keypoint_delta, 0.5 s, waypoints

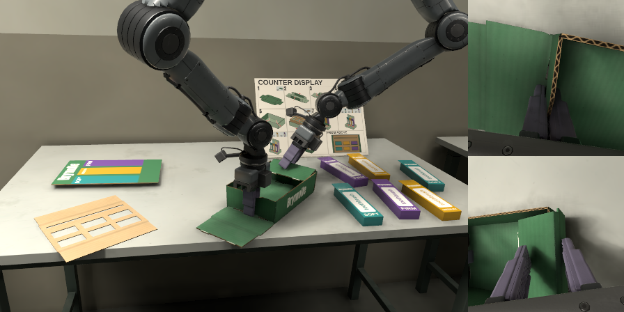R 172 410 1067, -51 86 -6, 44 31 84, 41. L 58 466 876, 0 100 0, 57 -1 82, 7. Base. Camera 481, 1 34 94, 100 -3 0

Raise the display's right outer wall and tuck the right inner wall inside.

R490514479497507550500487544 L499506499496500497501500505 B500500500
